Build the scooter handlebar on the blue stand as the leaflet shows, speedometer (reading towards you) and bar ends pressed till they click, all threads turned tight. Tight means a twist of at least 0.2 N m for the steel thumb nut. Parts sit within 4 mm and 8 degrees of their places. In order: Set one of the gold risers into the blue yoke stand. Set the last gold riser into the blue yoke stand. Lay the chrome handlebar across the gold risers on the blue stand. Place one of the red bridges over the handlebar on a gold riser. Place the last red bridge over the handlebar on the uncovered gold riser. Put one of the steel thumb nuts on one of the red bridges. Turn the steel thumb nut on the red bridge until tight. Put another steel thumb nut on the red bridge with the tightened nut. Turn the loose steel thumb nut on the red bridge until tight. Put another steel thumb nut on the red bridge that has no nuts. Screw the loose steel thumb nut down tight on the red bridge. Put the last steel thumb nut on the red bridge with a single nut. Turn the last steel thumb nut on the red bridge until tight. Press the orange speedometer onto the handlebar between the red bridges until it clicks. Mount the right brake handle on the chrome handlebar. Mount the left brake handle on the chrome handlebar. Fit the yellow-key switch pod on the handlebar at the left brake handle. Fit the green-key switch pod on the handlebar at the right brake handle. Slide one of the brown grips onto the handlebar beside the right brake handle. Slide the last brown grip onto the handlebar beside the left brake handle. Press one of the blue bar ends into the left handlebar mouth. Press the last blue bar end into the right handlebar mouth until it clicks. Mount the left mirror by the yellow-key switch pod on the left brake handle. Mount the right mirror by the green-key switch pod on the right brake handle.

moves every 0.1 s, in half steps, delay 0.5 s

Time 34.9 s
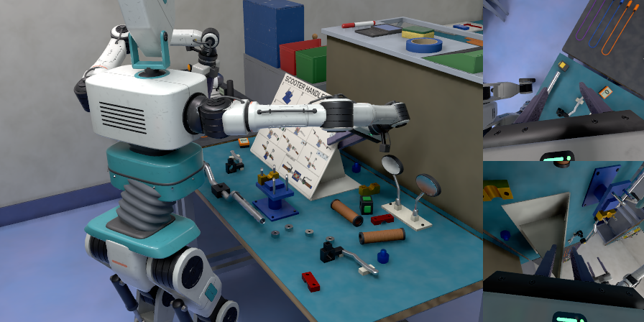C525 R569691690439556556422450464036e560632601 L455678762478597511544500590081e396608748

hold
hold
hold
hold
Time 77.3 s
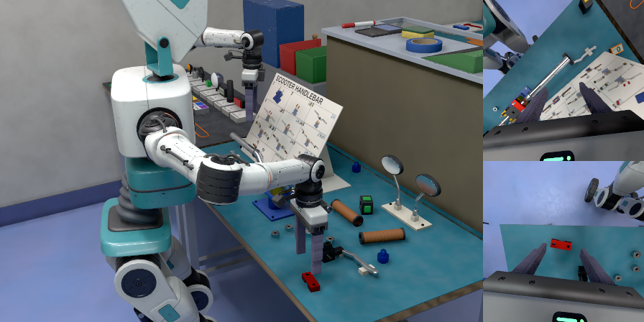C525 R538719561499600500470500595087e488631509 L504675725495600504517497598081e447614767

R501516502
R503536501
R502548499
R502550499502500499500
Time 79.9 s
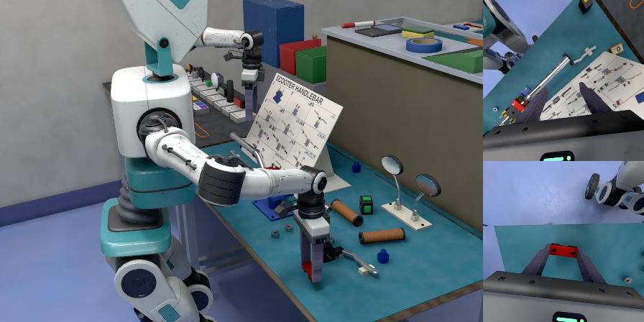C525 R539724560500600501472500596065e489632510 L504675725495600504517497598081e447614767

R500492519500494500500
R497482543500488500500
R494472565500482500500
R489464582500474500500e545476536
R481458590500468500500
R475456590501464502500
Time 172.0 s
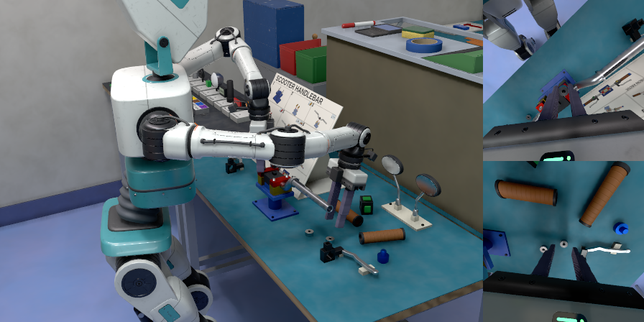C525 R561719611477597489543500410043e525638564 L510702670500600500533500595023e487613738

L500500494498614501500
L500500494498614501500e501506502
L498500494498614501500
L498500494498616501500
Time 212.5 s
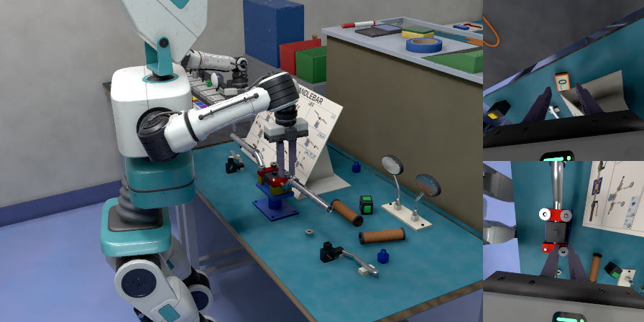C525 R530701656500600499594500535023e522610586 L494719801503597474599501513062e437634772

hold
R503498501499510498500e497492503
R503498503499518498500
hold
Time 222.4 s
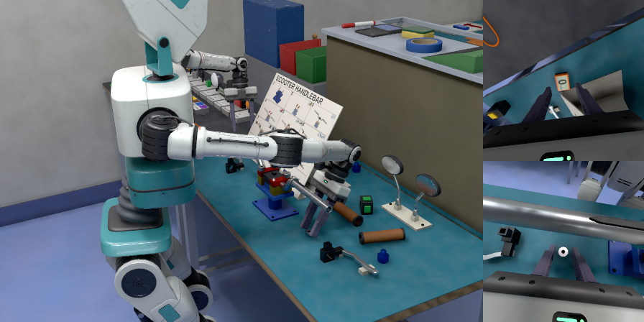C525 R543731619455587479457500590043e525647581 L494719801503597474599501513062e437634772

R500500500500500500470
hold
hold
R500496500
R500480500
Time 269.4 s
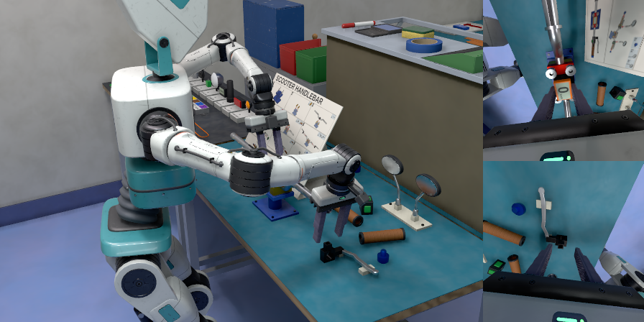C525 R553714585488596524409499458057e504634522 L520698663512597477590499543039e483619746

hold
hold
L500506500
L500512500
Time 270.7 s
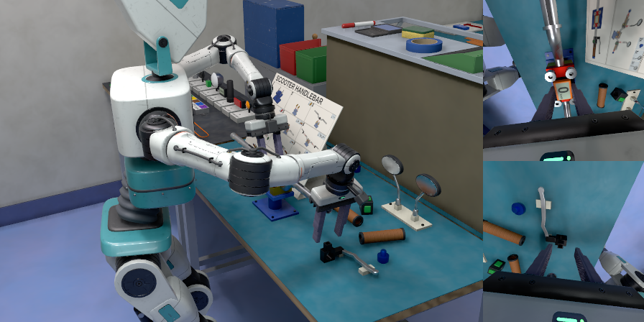C525 R553714585489596524409500458057e504634522 L521701663512596476590499543039e483621746

L498504501
L498496501
L500494500
hold
hold
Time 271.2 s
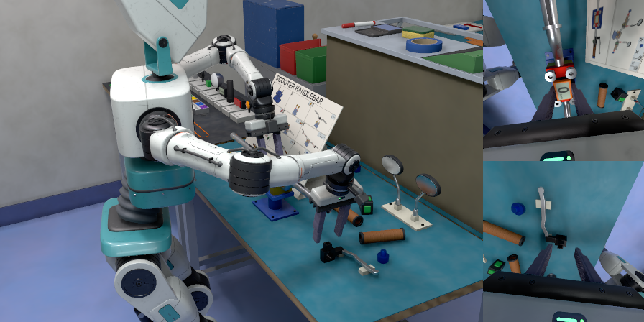C525 R553714585488596524409499458057e504634522 L521701663512596476590499543039e483621746

hold
L500500500500500500500
hold
hold
hold
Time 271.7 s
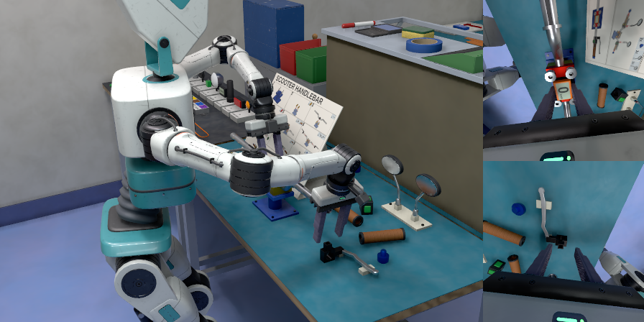C525 R553714585488596524409499458057e504634522 L521701663512596476590499543039e483621746

L500500500500500500513
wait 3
L498500501
R501514504 L497484503501500502500
R503532509499498498500 L496464508
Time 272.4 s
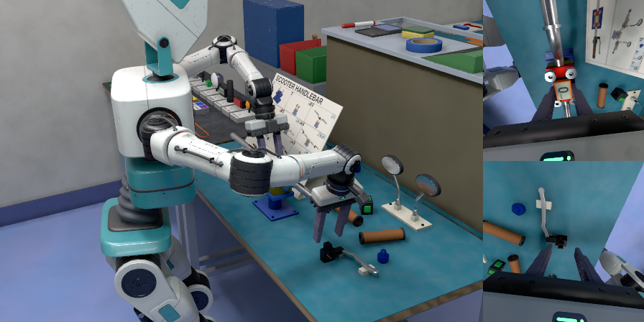C525 R553714585488596524409499458057e504634522 L521701663512596476590499543040e483621746

R502546512499496498500 L492448520503500501500
R504548513 L485440532505502503500
R502542512500498500500 L476444550508506504500
R498532507500498500460 L470454569510512505500
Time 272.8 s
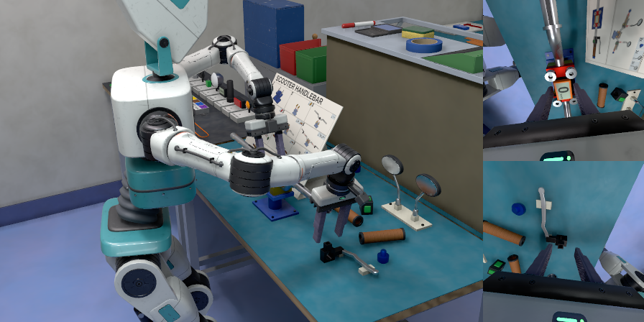C525 R553715585488596524409499458057e504634522 L520700663512596476590500543052e483620746

R499516504499500498460 L467460578513516506500
R498506501499500498460 L466462581515516508500e452482528
R500500500500500500460 L467464578517514507500
R500500500500500500490 L469466571515514506500
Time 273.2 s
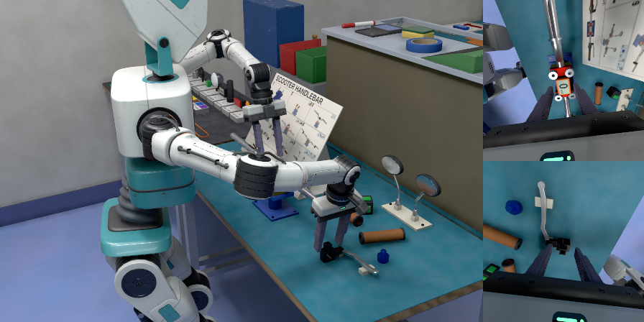C525 R553725588488597523410500456057e507638525 L517688670510597479591499542052e477615751

R500500500500500500490 L476472556509510503500
R500500500500500500490 L483482539507506502500
L492492521505504503500
L498498507
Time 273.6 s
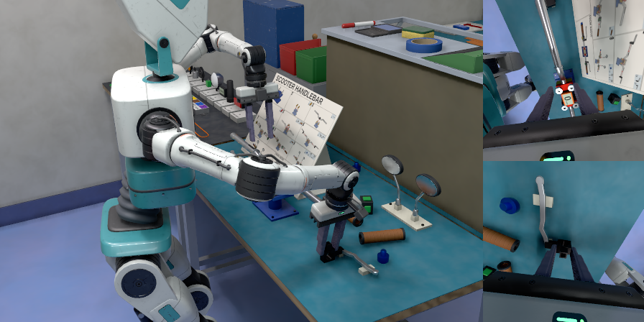C525 R553727588489597523410500456035e507639526 L510679688504599489595500531052e466612758

L501500502
R500498500
R500484500
R500464500
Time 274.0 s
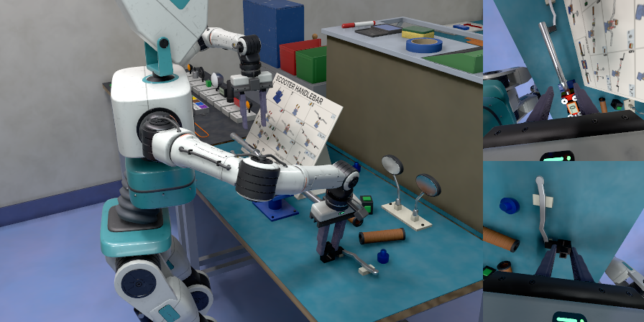C525 R553727588489597523410500456035e507639526 L506674697502600494597500525052e460612761

R500454500
R500454500
R500470500
hold
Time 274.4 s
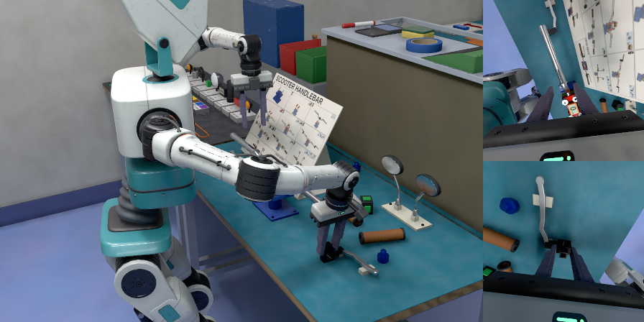C525 R553727588489597523410500456035e507639525 L506674697501600494597500525052e460612761

hold
R508482493
R515460487
R518434479e494470496
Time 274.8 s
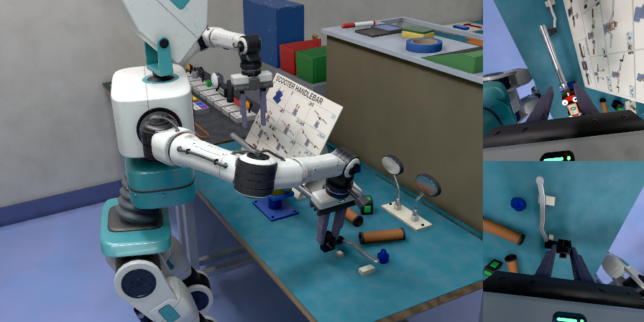C525 R553717588489597523410500456035e506635524 L506674697501600494597500525052e460612761

R520418477
R511414490
R501424504
R493458517
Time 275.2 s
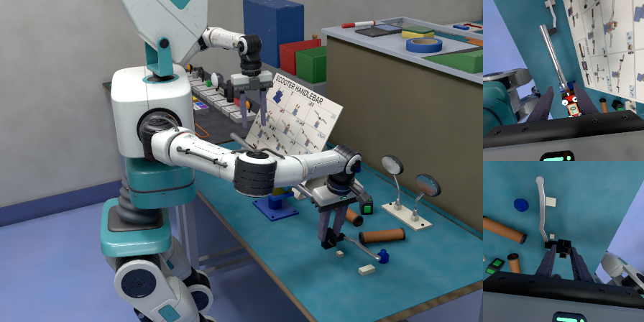C525 R554714587489597523410500456035e506635524 L506674697501600494597500525052e460612761

R489492525
R493504517
hold
hold
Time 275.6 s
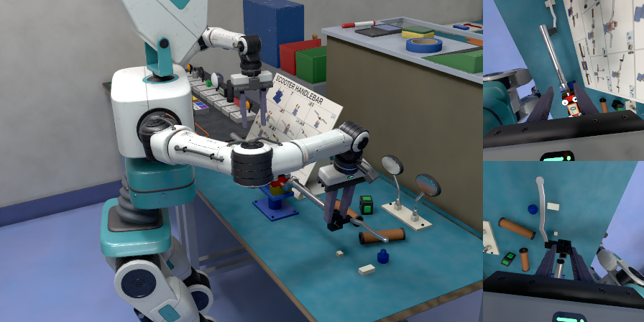C525 R557695584489597523410500456035e505628523 L506674697501600494597500525052e460612761

hold
hold
R499500503
R500500506
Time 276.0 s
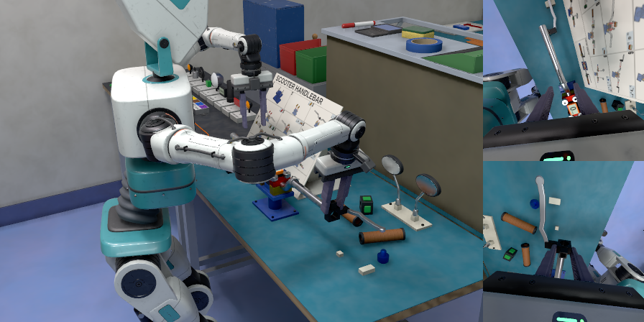C525 R556694588489597523410500456035e506627524 L506674697501600494597500525052e460612761

R499498509
R497498509
R497498509
R496500508
R496500508
R496500508
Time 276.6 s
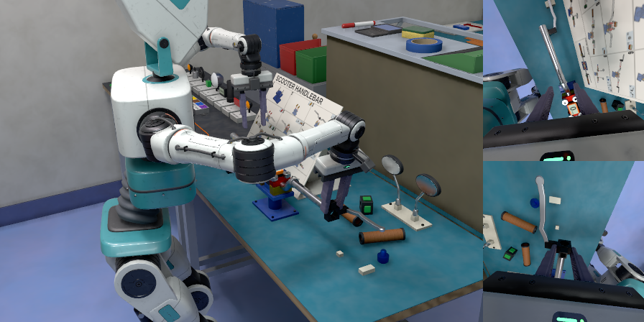C525 R556694589489597523410500456035e506627524 L506674697501600494597500525052e460612761

R496500508
hold
hold
hold
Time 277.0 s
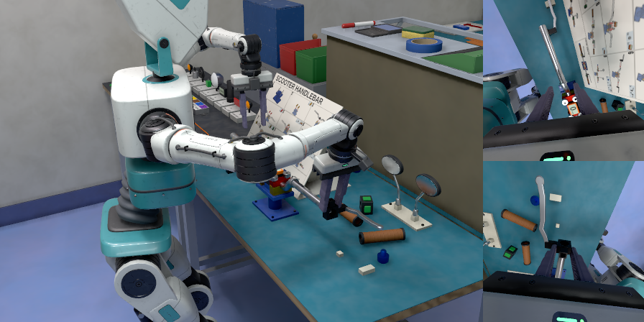C525 R555694591489597523410500456035e507627525 L506674697501600494597500525052e460612761

R492500515
R484500535
R476500550
R473500557
R471500560e516486522
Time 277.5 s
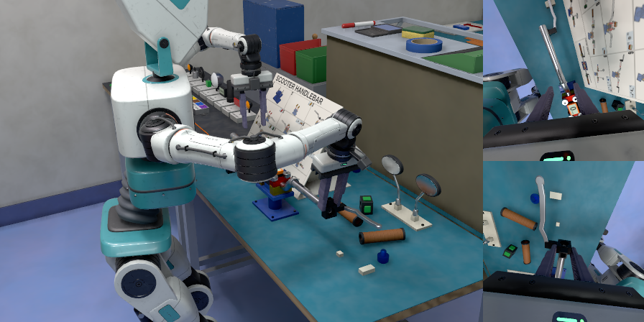C525 R554694592489597523410500456035e507627525 L506674697501600494597500525052e460612761

R471500560e516488524
R471500560
R471500560
R471500560501502502500
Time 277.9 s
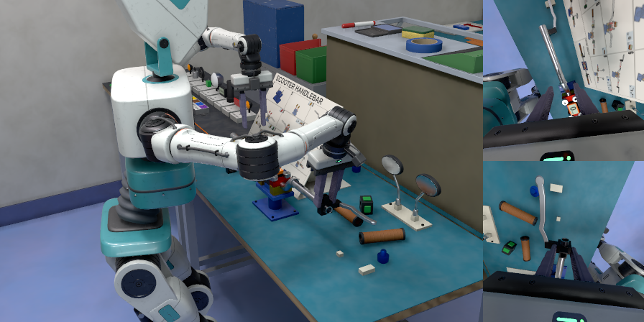C525 R551694598489597523410500456035e509627527 L506674697501600494597500525052e460612761

R471500560
R473500557500500500500
R475500551
R483500537
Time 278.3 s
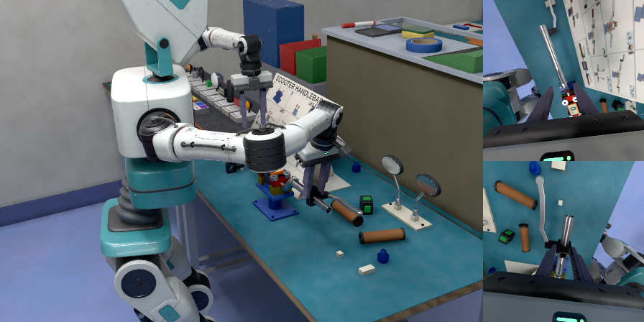C525 R544694613489597523410500456035e514625535 L506674697501600494597500525052e460612761

R489500525
R491500518
R492500513
R494500508
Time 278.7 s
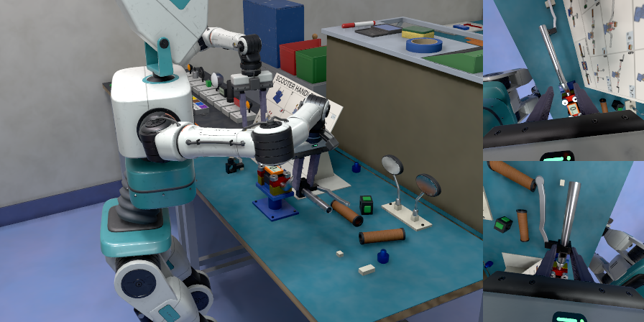C525 R538694626489597522410500457035e518624543 L506674697501600494597500525052e460612761

R497500505
hold
hold
R500500500500500500500
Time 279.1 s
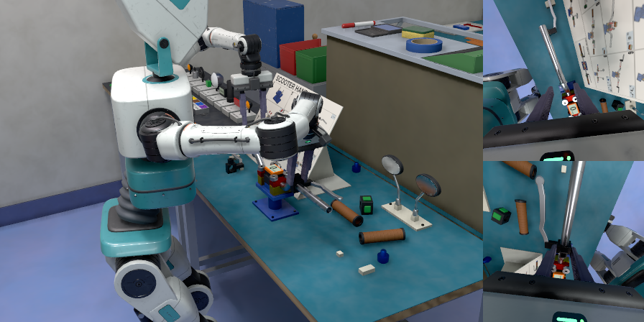C525 R536694631489597523410500457035e519624545 L506674697501600494597500525052e460612761

hold
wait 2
R500500500
hold
hold
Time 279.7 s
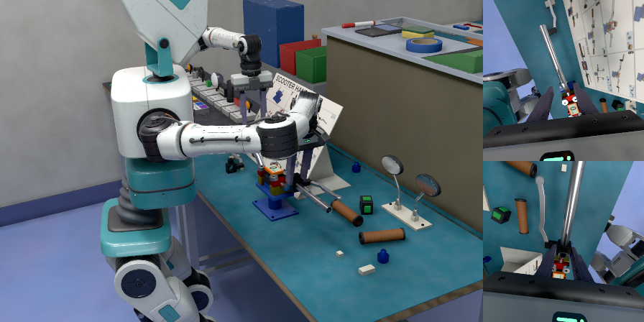C525 R535694632489597522410500457035e519624546 L506674697501600494597500525052e460612761

hold
R500500500500500500516
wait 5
R500496500
R501480497
R503462495
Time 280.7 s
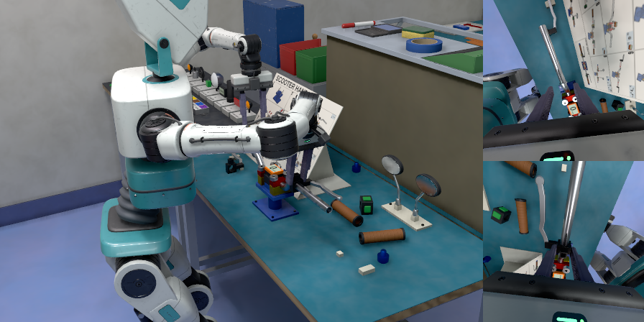C525 R535694632489597522410500457051e519624546 L506674697501600494597500525052e460612761

R504444492
R505434490
R504442492
R501462497
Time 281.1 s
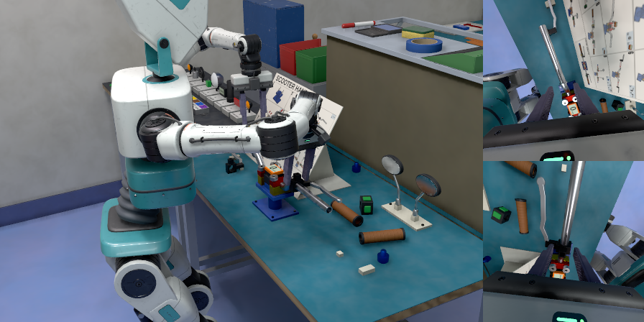C525 R535693632489597522410500457051e519623545 L506674697501600494597500525052e460612761

R500482500
hold
hold
hold
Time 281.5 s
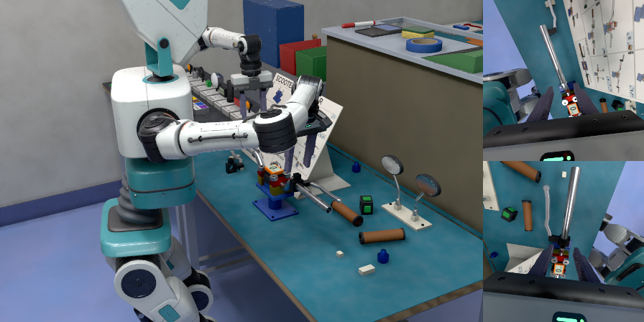C525 R536680630489597522410500457051e518618544 L506674697501600494597500525052e460612761

B502500506
B506500520
R501500502 B511500534
R501500504 B513501538
B510501529
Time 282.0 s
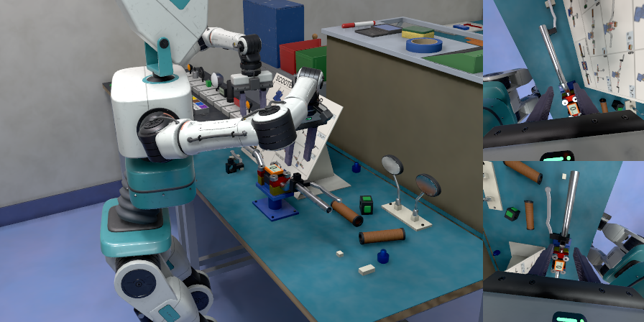C525 R536677630489597522410500457051e518617545 L506674697501600494597500525052e460612761

B504500514
B501500515
B501500530
L499500503 B503500545
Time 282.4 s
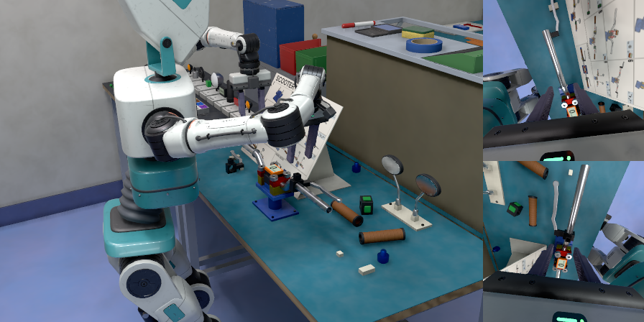C525 R539677636488597522412500452051e525618550 L504674702502600494595500530052e455612763

B504500548
B504500540
B502500522
hold
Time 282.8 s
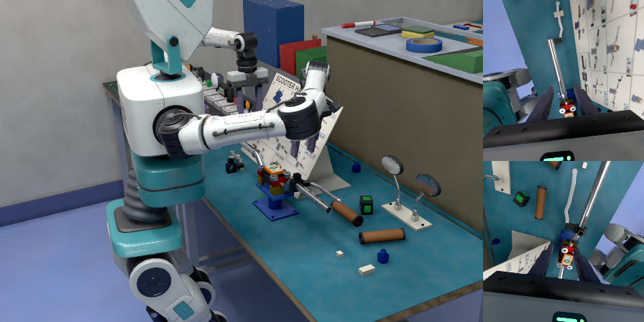C525 R541677646486597521417500445051e535617561 L501674708502600494592500538052e445612766

L501500497
R499500498
hold
hold
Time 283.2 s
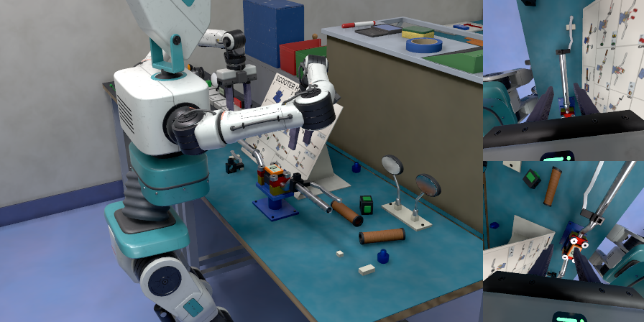C525 R540677661484597518424499435051e544617573 L493674717503600494587500549052e432612768

hold
L491506518497502499505
L483516537495502497500
L474534555492502494500
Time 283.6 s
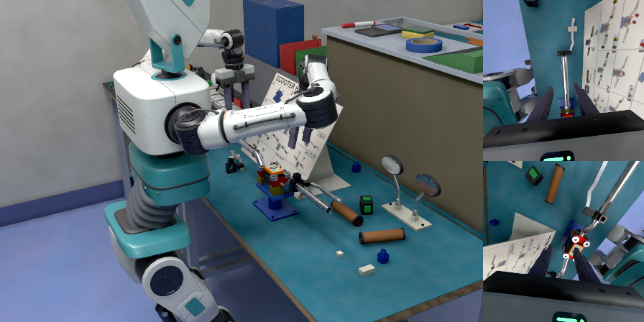C525 R540677661483597518425500434051e544617574 L493674718503600495587500550052e432612768

L469548565490504495500
L466560568490506495500
L469568567489504493500
L476576561489504493500
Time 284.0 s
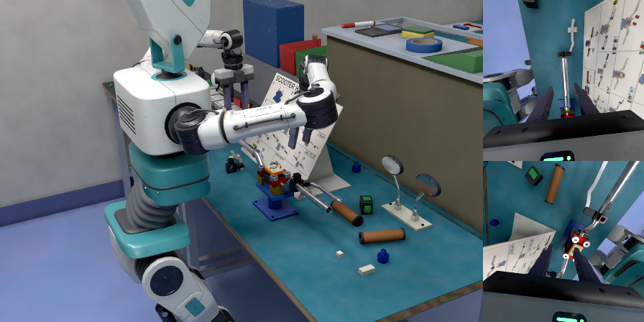C525 R540677661483597519425500434051e544617574 L491676722504600493587500549052e426615769

L482582548490506495500
L490588520492504496500
L496588493495502497500
L498568482
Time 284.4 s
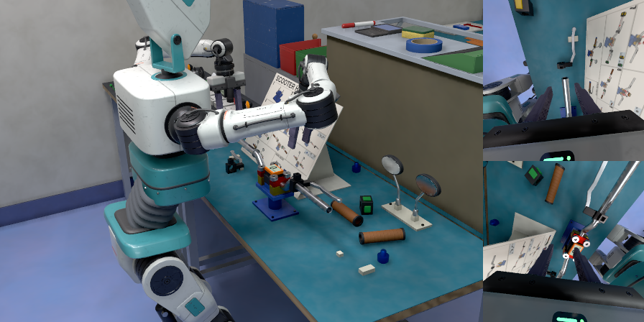C525 R540677661483597519425500434051e544618574 L484689736508598484589500546057e407627771

L498542482499500498500
L498520488
hold
hold
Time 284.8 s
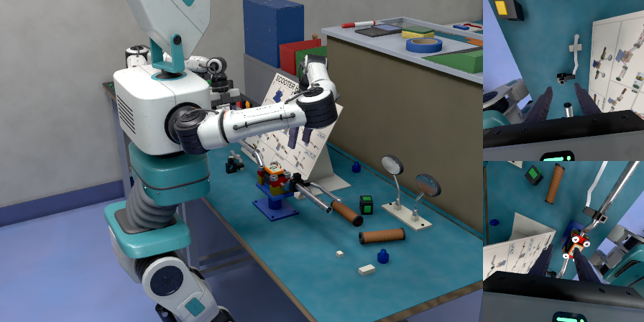C525 R540677661483597518425500434051e544618574 L481706742511597477590501544057e400632771

hold
hold
Re500500500 L503518497e511494503
L506536494
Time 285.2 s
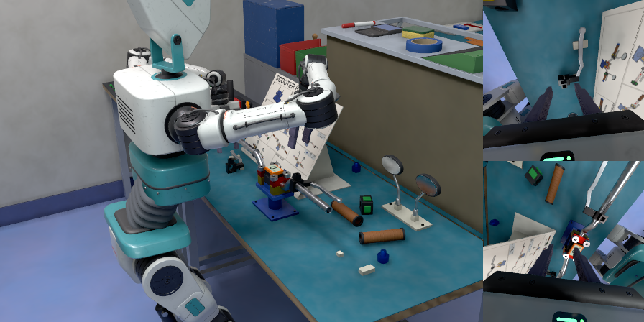C525 R540677661483597518425500434051e544617574 L481714739511597476590500543057e401634771

L508546491
L507550489502502499500
L506540492
L504528494500500500500
L501514497
hold
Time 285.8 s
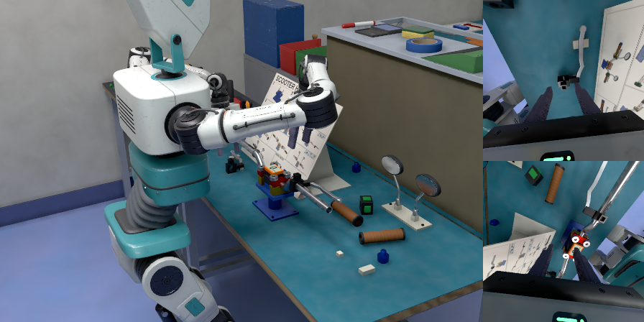C525 R540677661483597518425500434051e544617574 L482719738511597476590500543057e405634771

hold
L500500500500500500460
L500500500500500500460
L500500500500500500460
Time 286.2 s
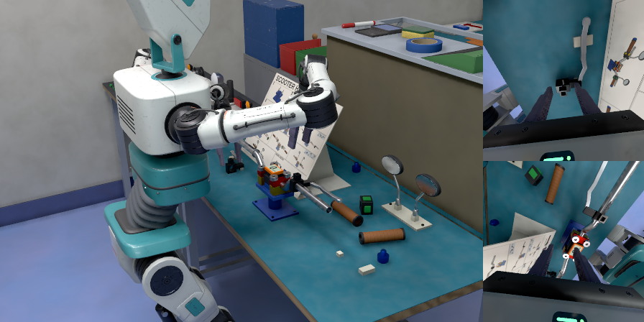C525 R540677661483597518425500434051e544617574 L483727736511597477590500543057e408635772

L500500500500500500460
L500500500500500500464
hold
L500496500
L500480500
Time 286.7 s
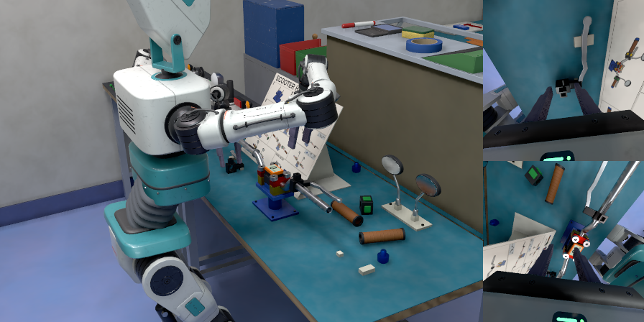C525 R540677661483597518425500434051e544617574 L483727736511597477590500543042e408636772

L502460499
L500454500
L500458500
L500476500
L500492500
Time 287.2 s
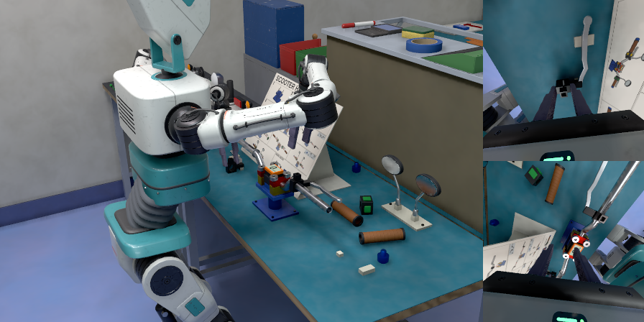C525 R540677661483597518425500434051e544617574 L483726736511597477590500543035e407635772

hold
hold
L501486508
L499472517
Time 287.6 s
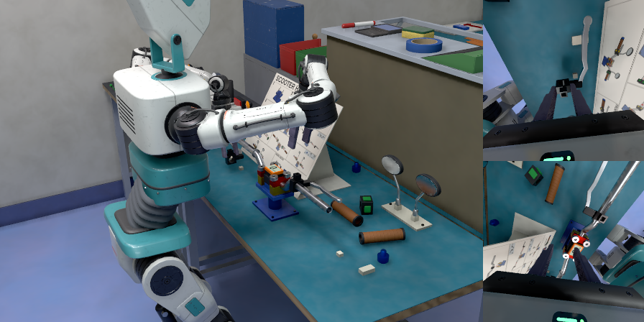C525 R540677661483597518425500434051e544617574 L483717736511597477590500543035e405634772

L497454524
L499438528
L499426521
L500424513502500499500
L500440500
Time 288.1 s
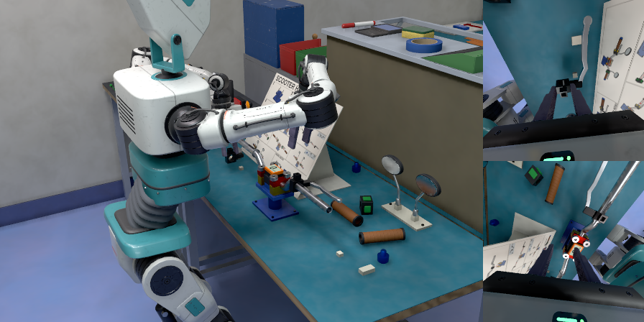C525 R540677661483597518425500434051e544617574 L483715737511597477590500543035e404633771

L502460487
L506484481
L508500480
L504506488
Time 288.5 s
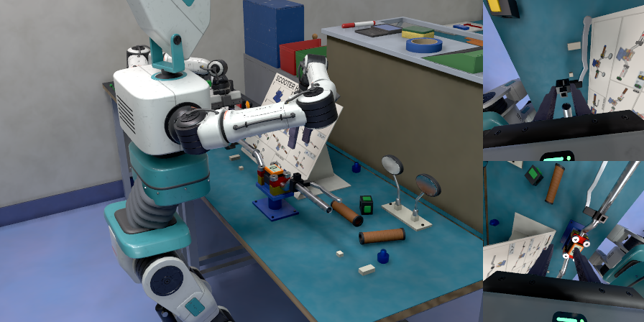C525 R540677661483597518425500434051e544617574 L482701742511597477590500543035e401631771

hold
hold
hold
hold
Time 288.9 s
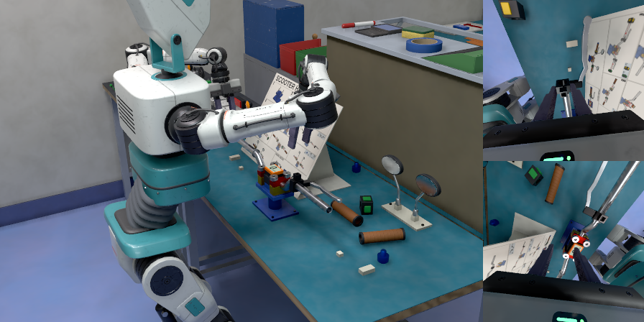C525 R540677661483597518425500434051e544617574 L483694740511597478590499543035e402630771

L503498497
L505498496e506492500
L506498494e504488501
L506498494497500499500e506494500
L506498492
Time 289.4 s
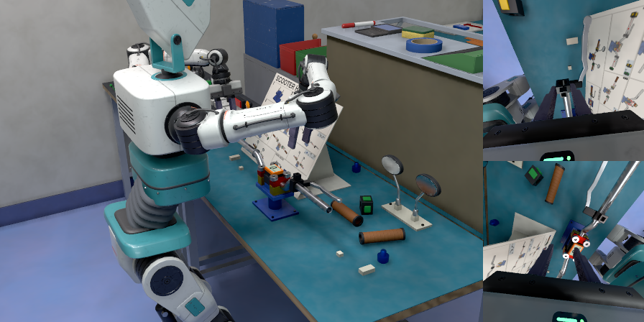C525 R540677661483597518425500434051e544617574 L484695739511597477590499543035e403630771

L504500492
L504500492
L504500492
L504498492
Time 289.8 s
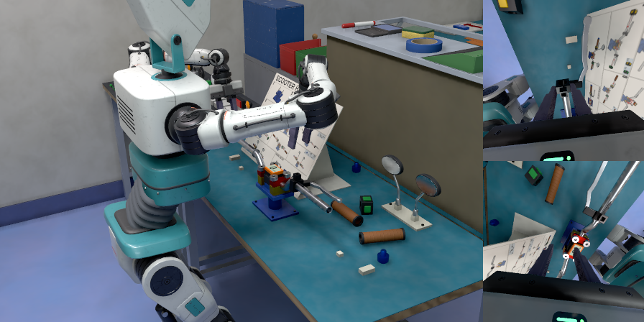C525 R540677661483597518425500434051e544617574 L485694737512597477590499543035e404629771

hold
hold
hold
L508500485
